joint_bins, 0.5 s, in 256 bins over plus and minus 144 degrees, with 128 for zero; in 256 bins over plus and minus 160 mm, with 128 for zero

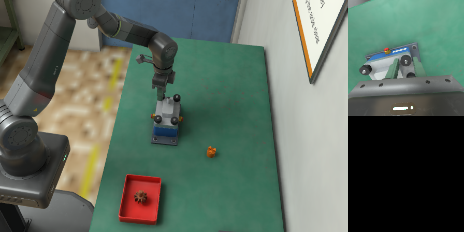R joints -48 45 81 0 53 -126, 465 350 104, 0 0 -100, 11 99 0, 35. Torso joints 513. Base. Camera 591 -696 1175, -4 66 -75, 99 14 6

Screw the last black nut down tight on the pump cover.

128 128 128 128 128 131 0 128 128 128 128
